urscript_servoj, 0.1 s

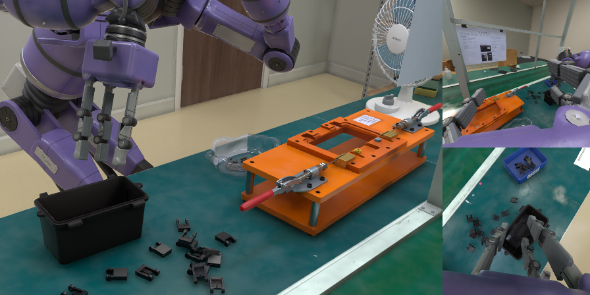R joints -47 97 91 108 78 -95 -73, 478 -571 173, 10 -43 -90, -99 -4 -9, 38. L joints 90 42 -5 143 -126 77 49, 515 -62 391, 56 -82 -7, -79 -56 26, 128. Torso joints 243. Camera 952 -1192 544, -37 83 -42, 90 44 7
servoj([-0.8263, 1.6960, 1.5837, 1.8933, 1.3631, -1.6590, -1.2731]) # right
rq_move(179) # right
servoj([1.5687, 0.7293, -0.0926, 2.5005, -2.1953, 1.3356, 0.8494]) # left
rq_move(0) # left
set_torso([0.243])

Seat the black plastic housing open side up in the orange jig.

servoj([-0.8425, 1.8219, 1.5394, 1.7330, 1.3881, -1.7370, -1.0891]) # right
servoj([1.5675, 0.7290, -0.0918, 2.5004, -2.1942, 1.3336, 0.8479]) # left
